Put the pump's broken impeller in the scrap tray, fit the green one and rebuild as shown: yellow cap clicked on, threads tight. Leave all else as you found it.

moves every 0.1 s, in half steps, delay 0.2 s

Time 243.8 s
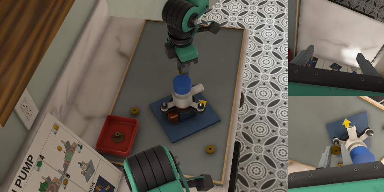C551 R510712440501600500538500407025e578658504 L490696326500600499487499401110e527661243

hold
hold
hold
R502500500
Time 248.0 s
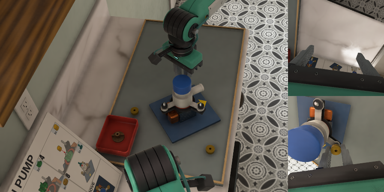C551 R510719441499600500448500585025e579660504 L490696326500600499487499401110e527661243

R502502500500614500500
R502502500500614500500
R502502500500616498500e492498494
R502502500500616498500
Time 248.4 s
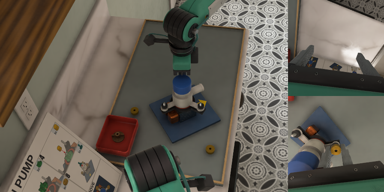C551 R510719441500600500530500595025e579660504 L490696326500600499487499401110e527661243

R502502500502614500500
R502502500502614500500
R502502500500614498500e496494496
R502502500500614498500
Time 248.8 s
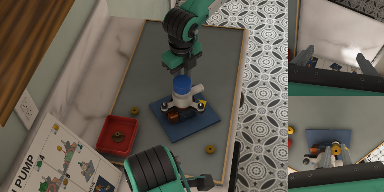C551 R510719441500600500596500528025e578660504 L490696326500600499487499401110e527661243

R502502500502606498500
R502502500502566500500
R502502500500524500500
hold
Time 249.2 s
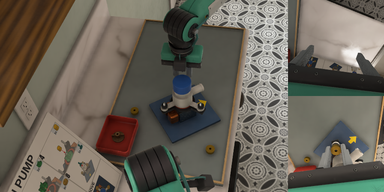C551 R510719441500600500592500462025e578659504 L490696326500600499487499401110e527662243

hold
R502498500500500500500
hold
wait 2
R502498500500500500510
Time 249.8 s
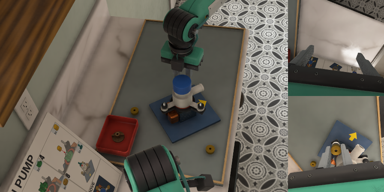C551 R510719441500600500590500457024e578659504 L490696326500600499487499401110e527662243

R502498500500500500505
R502498500500496500500
R502500498500458500500
R502500498500412500500
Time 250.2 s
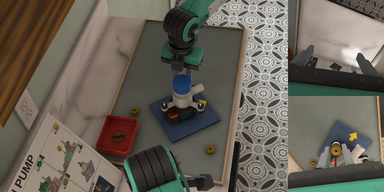C551 R510719441500600500591500458029e579659504 L490696326500600499487499401110e527662243

R502500498500386500500
R502500498500380500500e496500498
R504498500500382500500
R502496500500382500500
